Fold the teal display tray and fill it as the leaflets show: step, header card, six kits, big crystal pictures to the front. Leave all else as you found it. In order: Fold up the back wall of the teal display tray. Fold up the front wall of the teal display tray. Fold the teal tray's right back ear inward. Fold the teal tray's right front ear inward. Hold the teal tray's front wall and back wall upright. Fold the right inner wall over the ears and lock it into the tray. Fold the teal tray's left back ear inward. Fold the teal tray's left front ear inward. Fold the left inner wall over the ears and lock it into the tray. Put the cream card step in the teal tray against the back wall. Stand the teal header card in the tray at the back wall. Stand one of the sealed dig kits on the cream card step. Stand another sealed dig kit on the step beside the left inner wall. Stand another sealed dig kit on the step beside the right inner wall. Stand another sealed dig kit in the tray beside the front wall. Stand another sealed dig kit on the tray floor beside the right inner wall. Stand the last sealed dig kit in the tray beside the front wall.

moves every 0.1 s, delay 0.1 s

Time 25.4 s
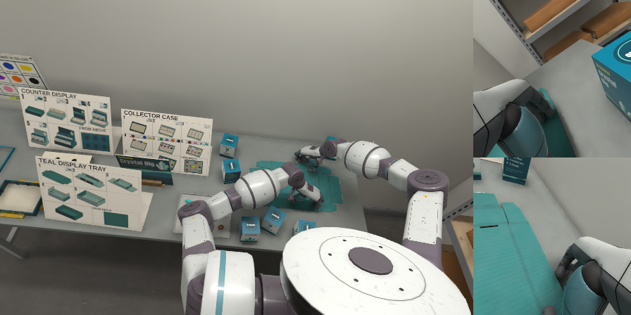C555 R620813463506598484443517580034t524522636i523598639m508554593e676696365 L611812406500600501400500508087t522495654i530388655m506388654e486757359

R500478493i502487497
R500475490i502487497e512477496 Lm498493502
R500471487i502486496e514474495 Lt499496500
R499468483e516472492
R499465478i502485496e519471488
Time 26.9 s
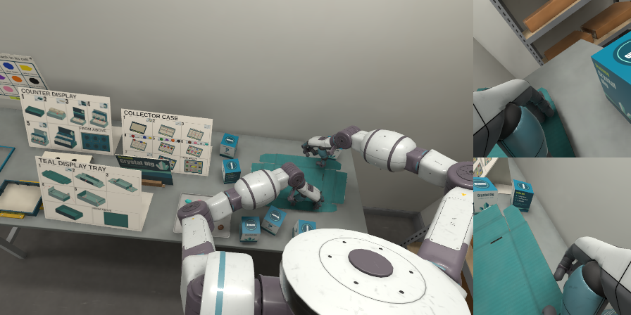C555 R620784454505598483442517580029t523522636i525589637m508554593e688675358 L611812406500600501400500507086t522496654i530389655m506389654e487757359

R502533527499499496500i500499501e470525519 L498514500t499491500i500504500m499502500
R501531519497499490500i499503500 L498513500t499493500i500502500
R499533511493499487500i499505500 Li500501501m500500501
R498535505490499488500 L498514500t500496501i500500501
R498530494492499492500i500503500 L498515500t499498500
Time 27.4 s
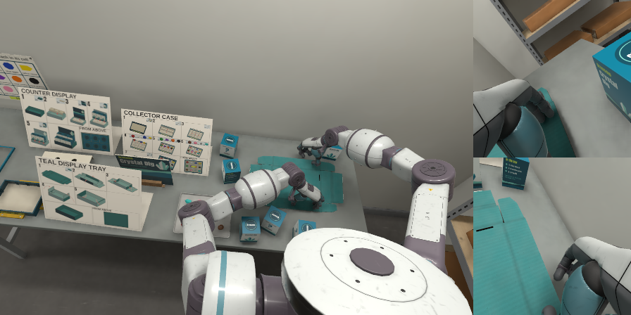C555 R621801464515596477443527578030t523522636i524591638m508554593e672687369 L611812406500600501400500507084t522495653i530390654m506390654e487757359

R499520483496500496500 L499516500
R501510482499500498500e506493498 Lt499499500i500499500m499500500
R501505490e504494499 Lt499499500
Re500498500 Lt499499500
R500505501
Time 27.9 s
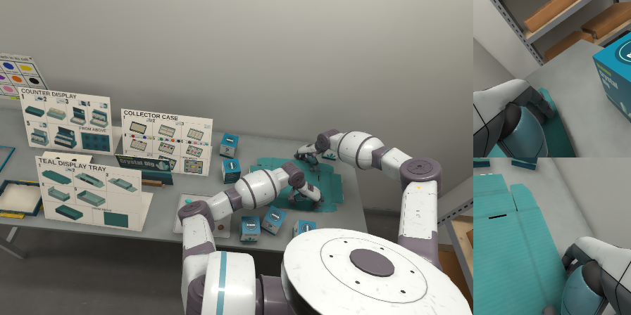C555 R621809459522593470445537575032t524522636i524594639m508554593e667689371 L611812406501600500400501507084t522495653i529391655m506390654e487757359

R500504501
hold
hold
L498511500
L498504501
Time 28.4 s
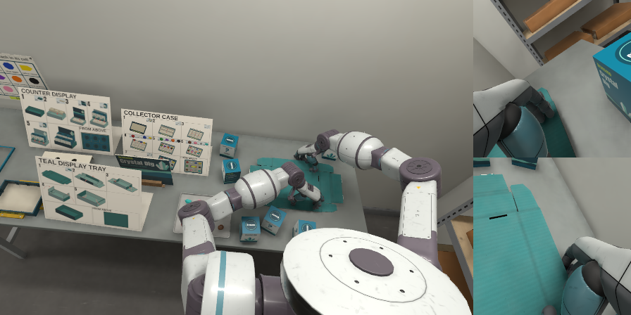C555 R621810459522593470445537575032t524522636i524595639m508554593e667689371 L611812406501600500400501507085t522495653i530391655m506389654e487757359

L495491508
Ri499499499 L489475519t500501500
L481471535m500499500
L473485547
Ri500501500 L470507551t500501500
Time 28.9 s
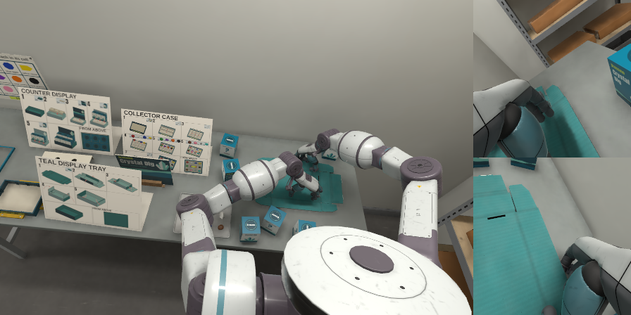C555 R621809459522593470445537575031t523522636i524594638m508554593e668689371 L606803416500600501400500508085t522495653i530389655m505389654e485753363

L473519548
L482523533499499501500
L491522515
L498519502
Ri500497500 L499520498i500499500
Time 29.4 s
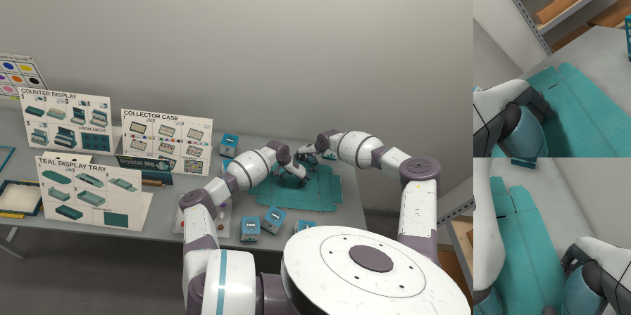C555 R621810459522593470445538575033t523522636i523597639m508554593e667689371 L597810434500600499400500507086t522495653i530389655m506388653e488749366

L499521498500500501500m499500502
Ri501494499 L499522498
R500498498503500503500i501493498 L498521498m500500502
R501494494507500506500i501492497
R501491489508500507500
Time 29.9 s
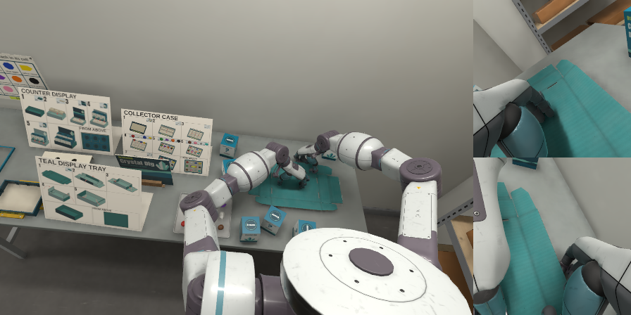C555 R621810458521593471445536576033t523522636i523598640m508554593e668690371 L598812434501600500400501507087t522496653i530389655m506389654e489750366

R501490486506500506500i501492497
R500490484505499505500e524485487 Li500499499
R499493482504499504500i501492497e524489486 Lm499498502
R499495482504500504500e526498483 Lt500498501
R500499481504500504500i501492498e526503482 Lt499498501
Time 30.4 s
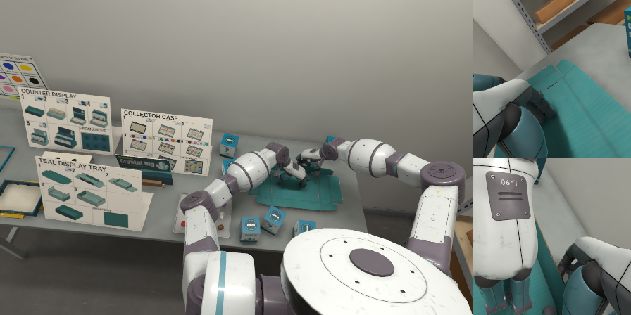C555 R620806451514597481443524579032t523522636i523596638m508554593e679684364 L598812434501600500400501507087t522497653i530388654m506390654e489750366

R501500483504499504500i501492498e522501484
R501503483504499504500i501491498e517499487 Lt500497501i500500501m500497502
R500505487
R500504493 Lm500496502
hold
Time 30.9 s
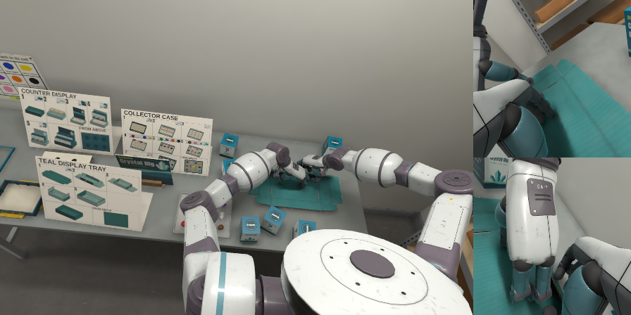C555 R619806444509599488442516580030t523522636i524591637m508554593e688684357 L598812433500600501400500507087t521496654i530388655m506389654e489750366

Ri500497500
Ri500498500 Lm500496502
R501500500 Lt500497500i500501499
R500492502i500499500
R500483503500501501500i500500501
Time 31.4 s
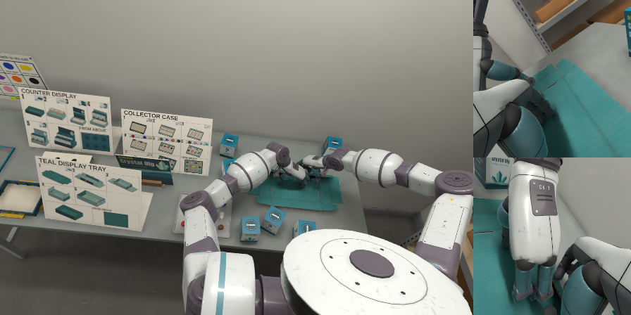C555 R619806443509599487442516580030t523522636i524591637m508554593e688684357 L598812433500600501400500507087t521496654i530389654m506389654e489750366

R505473502501506501500 Lm500495503
R512471497502512501500i499502501 Li500500501
R520477491504520501500i499503500e529493474 Lt500497500
R525486487505525502500e535508465
R528492484506528503500i500502500e535515462 Lt500498500
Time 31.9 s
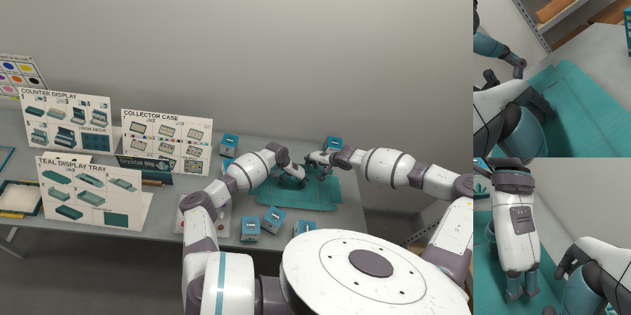C555 R624794441506599490460511591031t523522636i524593638m508554593e696678350 L597812434501600501400501507086t521495653i530389655m506388655e488750365

R527491485506528503500
R520494483506528502500 L499520498m499496501
R510499481506528500500
R494506478507528499500e502522493 Lm499495501
R481511476508528498500e491524508
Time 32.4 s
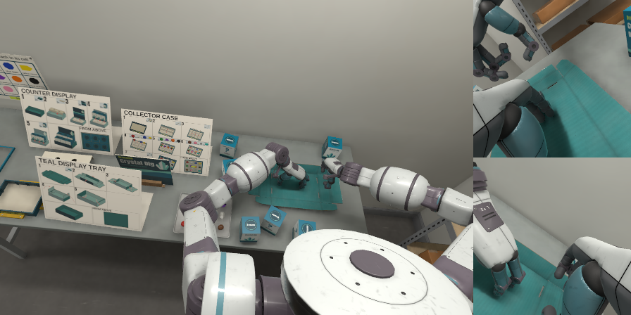C555 R633790431500600501507499600032t523522636i524594638m508554593e709686333 L597812433501600501400501507086t521496653i530389655m506389654e488750365

R472514474508528497500e481528519
R470516473508528496500e473532526
R471515474508528496500e466534529
R474518473507525496500e465535527
R480527466504517497500e472534517 Lt501498501
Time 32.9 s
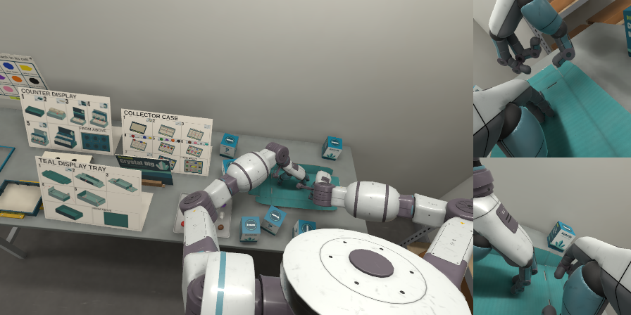C555 R620795418508598515552483583032t523522636i524594638m508554593e700700341 L597812434501600501400501507086t521496653i530389655m506388654e488750366

R487536462501509498500e482532506 Li500499500
R494538471e489525500
R498534486e491519500 Li500500499
R500527498e493513500
R500523500e495510500
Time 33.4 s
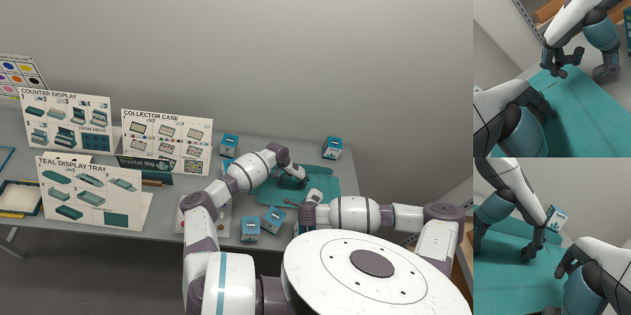C555 R615809405512598517561479576032t523522636i524594638m508554593e692714345 L597812434500600501400500507086t521496654i530389654m506389654e488750366

Lt501498500m500494502
R500506501
R500502502 Li500500501
hold
hold
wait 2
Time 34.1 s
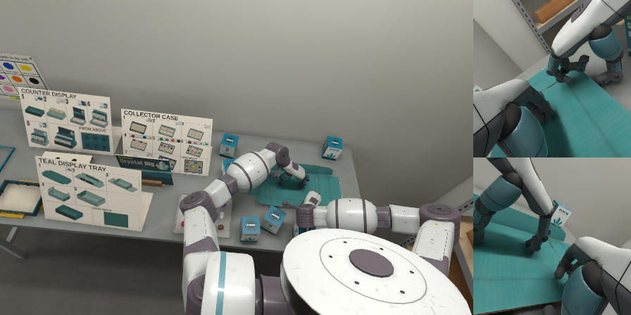C555 R615814405513598516561479576032t523522636i524594638m508554593e691716345 L597812434501600501400501507086t522496653i530389655m506388654e488750366

R500503502
R500504502
Lm499494501
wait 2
R501502508 Lm499494502
R501502513 Lt500499500
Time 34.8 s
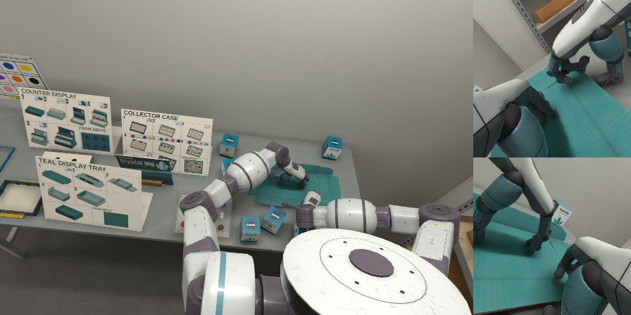C555 R615814405513598516561479576032t523522636i524594638m508554593e690717345 L597812434500600501400500507086t521495653i530388655m506388654e488750366

R501499517501500499500 Li500500499
R501495518503500497500t501500500
R501490519505500496500e493495508
R500487516505500496500t502501500e494494508
R501486516502501499500e498492506 Li500500501
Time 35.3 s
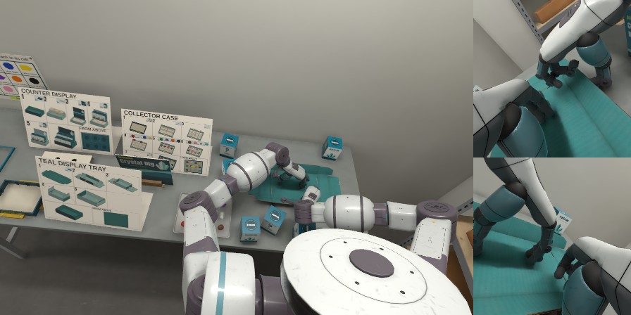C555 R615811412516596521560474576033t522521637i524594638m508554593e689716347 L597812434501600501400501507087t521496653i530389654m506388654e488750366

R501490517498501501500e501492504
R502493520496501503500t503502499e502491503
R502495521496500503500e501491502 Lt501499501
R501498521496500504500t503503498e501493502
R501500520496500504500e500494502
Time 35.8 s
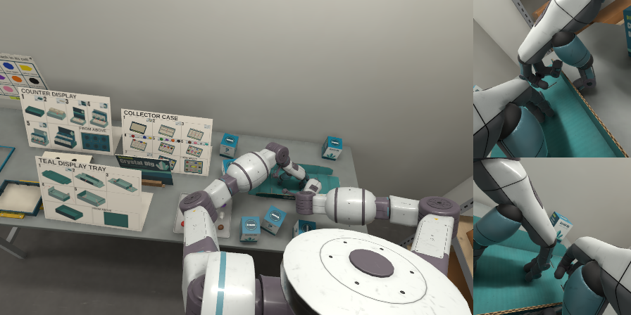C555 R616807419515597518560477577034t523520638i524594638m508554593e689712349 L597812434501600501400501507086t521495653i530388655m506388654e488751366

R502503519495501504500
R502503518496501503500t504504498
R501504514t504504498
R500503508499501501500
hold
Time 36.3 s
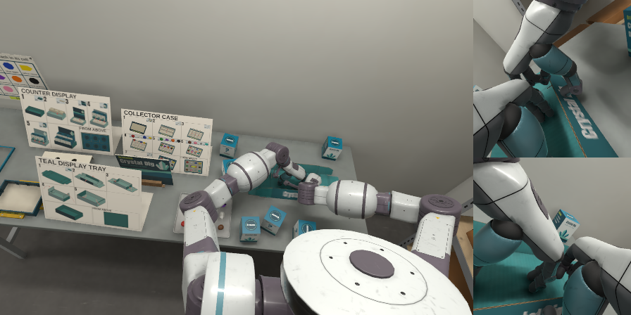C555 R616807425510599512561484578031t523522636i524594638m508554593e688710350 L597812434500600501400500507086t521495654i530388655m506388654e489750366

hold
Rt503501499 Lt501500500
R502498504
R502489504
R505480507499497499500t502500500
R509475511498491498500t501500501e513477497
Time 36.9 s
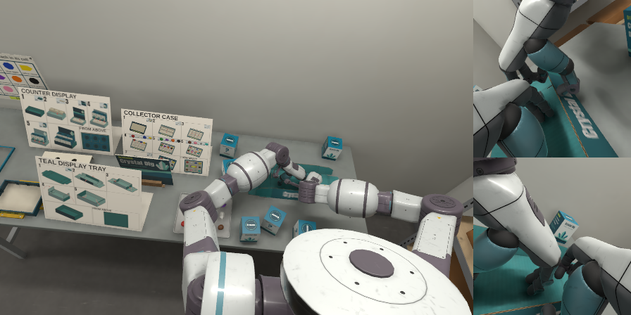C555 R616804425510599512561484578031t526523635i524594638m508554593e689710350 L597812434501600501400501507086t521495653i530388655m506388654e489750366

R513480515497484496500t499499501e517473494 Lt501500500
R515490518496477495500t498499501e517475492
R516499519494473494500t498499501e517478490
R517502520494472494500t498499501e516479490
R518501521494472494500e514479491
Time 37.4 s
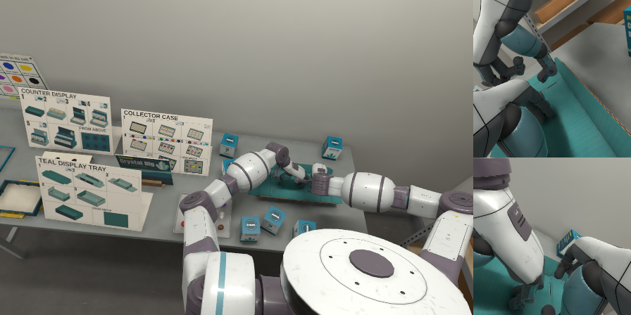C555 R623797432515598509530487595032t525522637i524594638m508554593e696698347 L597812434501600501400501507086t521496653i530388655m506388654e489750366

R518502520495471494500t499500500e512480492
R518502521495471494500e510479494 Lm500493502
R517503521494471494500e506478498
R518503521494472494500e501476502 Lm500493501
R518502521494472494500
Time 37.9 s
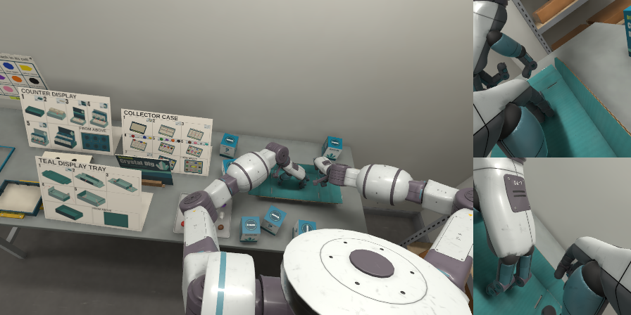C555 R632797441522597508480496598032t524522637i524594638m508554593e700688344 L597812434501600501400501507087t521496653i530388655m506388655e488750366

R518502520494472495500e494474509
R517503520494472495500e491477512 Lt501500500
R516503518495475495500e485474516 Li500500499
R513501517496479495500e482473518
R511500515497483496500e482478516
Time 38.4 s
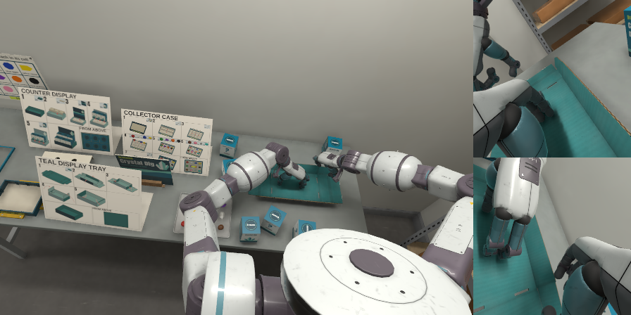C555 R641797449527596511438509578032t524522637i524594638m508554593e697675349 L597812434500600501400500507087t521496653i530388654m506388654e488750366

R511503512496484496500e488492511
R512502514497484496500e497507503
R511503513496484496500e503521498
R511504513496483496500e506530495 Lm499493502
R512502515496480495500e504534495
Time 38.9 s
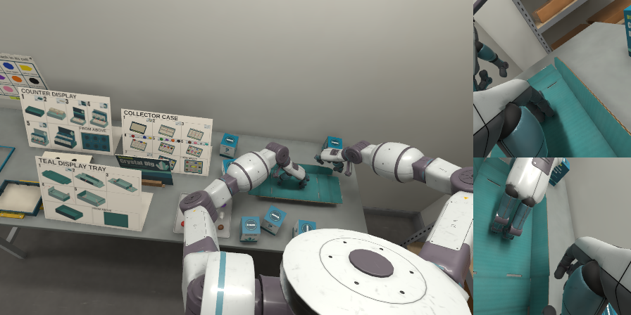C555 R646797455530594513420518557032t524522637i524594638m508554593e693674353 L597812434500600501400500507087t522495653i530388654m506388654e489750366

R516503518495476494500
R518503519495473493500
R517503520495472493500
R516509518495474493500 Lt501500501m500493503
R514518518495478494500
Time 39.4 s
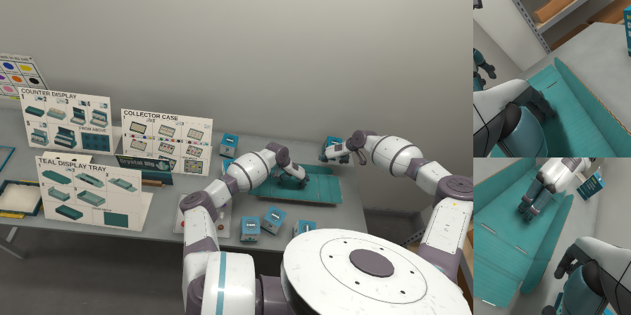C555 R654797463532593519406529516032t524522637i524594638m508554593e690688355 L597812434500600501400500507087t521496653i530388654m506388654e488750366

R511527513496484496500
R505532508e480519511 Lm499493502
R507524497e497508500
R514509485e518495488 Lt500501500
R515495475e531485479
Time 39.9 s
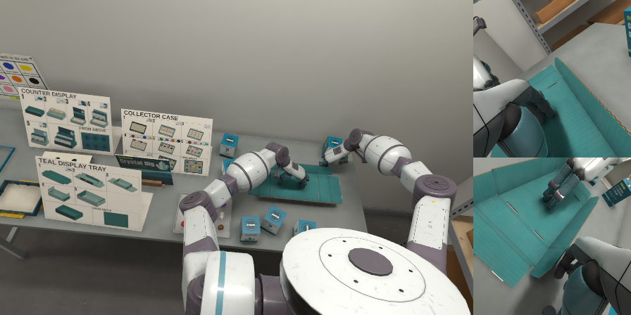C555 R658808464532592521406534497032t524522637i524594638m508554593e680698361 L597812434501600501400501507086t522495654i530388654m506388655e488751366

R503494469500500500500 Lm499493501
R487497471
R476499478 Lm499492501
R471500487
R470501495i500501500e495494506
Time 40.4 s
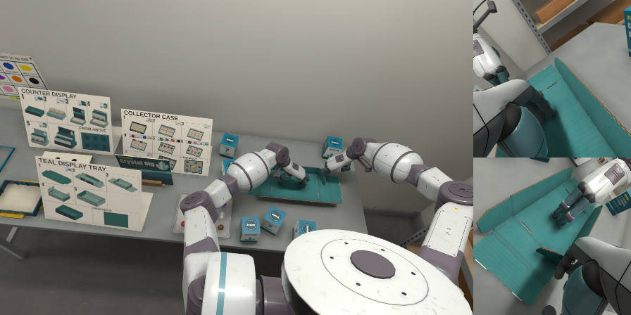C555 R655804451533592522406534498031t524522637i524594638m508554593e692691352 L598812434501600501400501507087t521496653i530388654m506389655e489750365

R471504504e488497512
R473506511e483502515 Lm500492501
R471511515i500501500e478508517
R467513519i500501500e472510519
R470500516e479501516 Lt501501500
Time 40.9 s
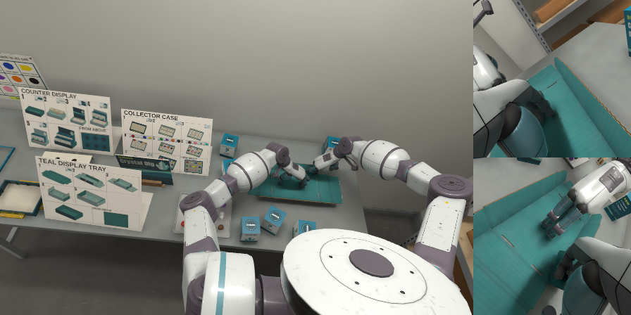C555 R640806454533592521406534498032t523522637i524594638m508554593e687691357 L597812434500600501400500507087t521496653i530388654m506388654e489750366

R484475508e497484505
R502463492499500500500e517474492
R514474471497501500500i499501500e528476481 Lm499492502
R519495454494502500500i499500500e532485475
R521502449494502500500e533489472
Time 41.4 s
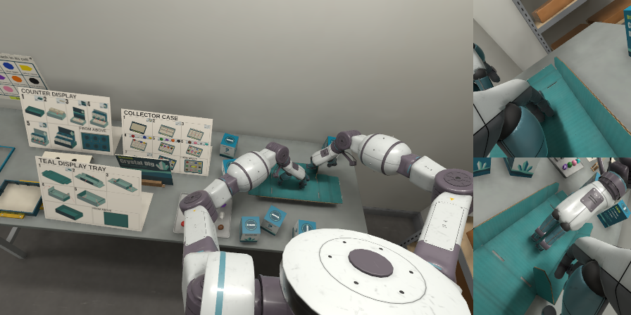C555 R636795449534592519406535498032t524522637i524595638m508554593e687684358 L597812434500600501400500507086t521495653i530388654m506388654e489750366

R521503449493502500500i500499500e532490471
R520502449493502500500e531491471
R520503448493503500500e529493470 Lm499492502
R521503449493503500500e528494469
R521503450493502500500e525495468
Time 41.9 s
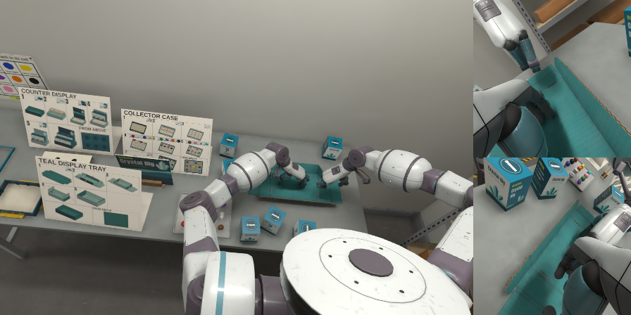C555 R645795422534593509406535498032t524522637i524594638m508554593e702679343 L597812434500600501400500507087t521495653i530388654m506388654e488751366

R520507450493502500500e523498469
R516518461494502500500e515503478
R509538478e503514496
R510540501e494518507
R521521522e494512508
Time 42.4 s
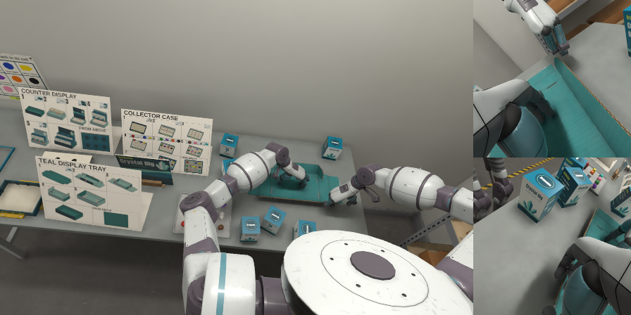C555 R652805402534594501406534498032t524522637i524594638m508554593e711680331 L597812433501600501400501507087t521496653i530388654m505388654e489750365

R521498536e493503509 Lt501501500m500492502
R508494536e488502516
R490496532e483502522
R479497528e482501523
R479500519e485501518
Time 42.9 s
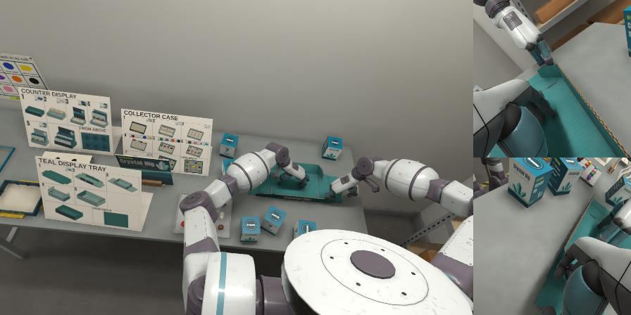C555 R656804416534594501406534498031t524522637i524594638m508554593e706683337 L597812434501600501400501507087t521496653i530388654m506389655e488750365

R489501510
R498502504i499501500
hold
hold
R488503502i499502500
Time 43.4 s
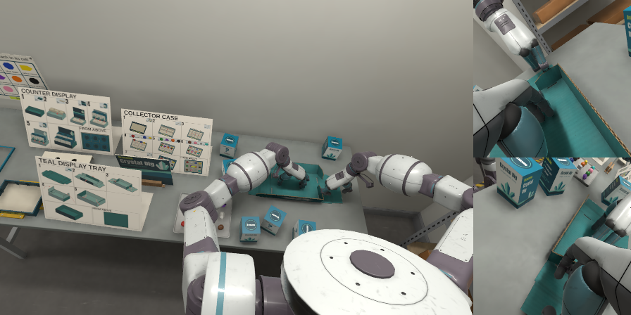C555 R651804420534594501406534498032t523522637i524594638m508554593e702683342 L597812434501600501400501507087t521496653i530388654m506388655e488750365

R476503502
R470505498
R474507494e492499509
R480510489e496499505 Lm500491501
R485510488e498500503
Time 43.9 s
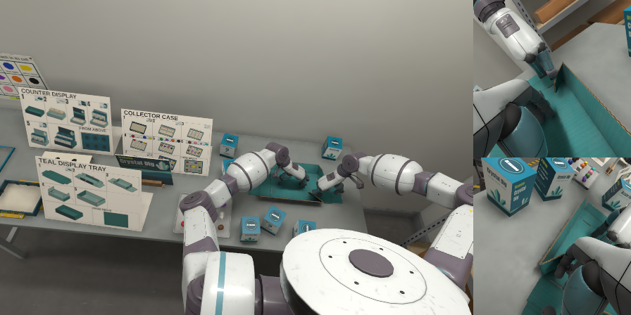C555 R640805418534594501406534498032t523522637i524596638m508554593e699684345 L597812434501600501400501507087t521496653i530388654m506388655e489750366

R493508491i500500501e500501500
R498504498
Ri500499500 Lm499492502
hold
hold
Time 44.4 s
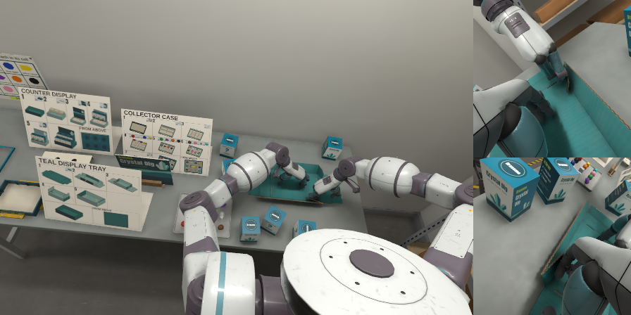C555 R637807415534594501406534498032t524522637i524595639m508554593e699683346 L597812434501600501400500507087t521496653i530388654m506388654e489750366

Ri500499500
R501499502
R501490502 L498518499499500501500t501502501
R501478503 L498517500
R500468503e507482494
R500468502e506482494
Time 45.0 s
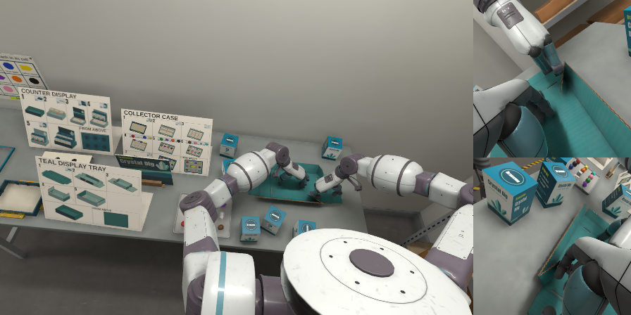C555 R637801415534594501406534498032t524522637i524594639m508554593e700682345 L597812434500600501400500507086t522495654i530388654m506388655e488750366

R500481501e504489497 L498518500499499500500
Re501497499 L498516500t499503499
L499510499
L498497500
L496474501m498495501e489488507
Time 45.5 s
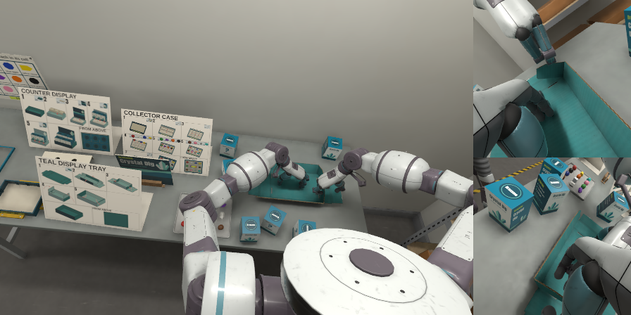C555 R637793415534594501406534498032t524522637i524594639m508554593e702677343 L597812434501600501400501506089t522496653i530388654m506386655e488750366

L495457503500497501500t500499500m499499500
L495463503499487502500m501506499
L495487499497478503500m501506499
L495500500496473503500t500499500m501505499
L495499503497472502500
